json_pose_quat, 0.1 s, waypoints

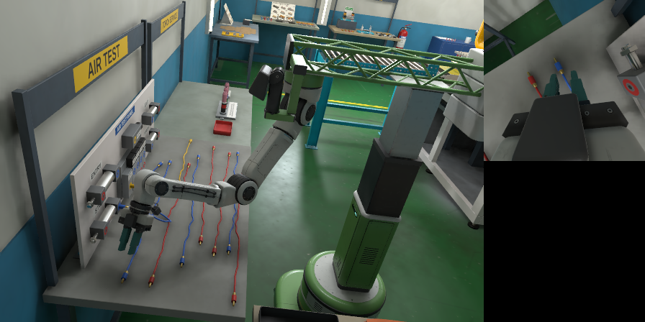R 847 441 85, 17 51 -84, 95 -33 -1, 26. Base. Camera 545 1331 953, -2 -87 -49, -99 -4 12
{"arm": {"position": [0.847, 0.441, 0.085], "rotation": [0.165, -0.782, -0.557, -0.227], "gripper": 0.026}, "base": [0.000, 0.000, 0.000]}

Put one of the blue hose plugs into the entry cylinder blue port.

{"arm": {"position": [0.838, 0.469, 0.066], "rotation": [0.179, -0.720, -0.642, -0.195]}, "base": [0.001, 0.000, -0.001]}
